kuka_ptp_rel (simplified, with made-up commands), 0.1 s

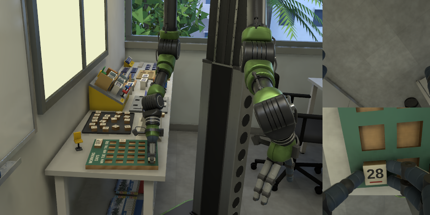R joints -34 -10 74 23 -27 146, 348 -16 39, 0 0 -100, -64 -77 0, 28, tips 0 -24 145, 12 21 147, -12 21 147. L joints 41 32 53 -28 -115 -46, 442 594 234, 0 0 -100, -100 0 0, 126, tips 0 75 145, 12 -74 147, -12 -74 147. Torso joints 840. Base. Camera 1198 956 720, -64 -69 -33, -74 67 3

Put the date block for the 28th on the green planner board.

R: PTP_REL {A1 0.15, A2 0.04, A3 -0.09, A4 0.21, A5 0.00, A6 -0.31}
R: GRIP(31.3)
